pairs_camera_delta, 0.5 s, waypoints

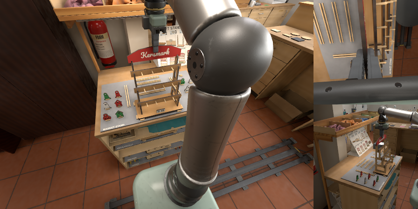R -6 -233 484, -1 65 76, 28 73 -62, 5. Base. Camera 551, 0 -64 -76

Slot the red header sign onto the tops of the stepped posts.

position x=+0 y=+6 z=+7 grip=-5 | base forward=+0 left=+0 turn_left=+0.0
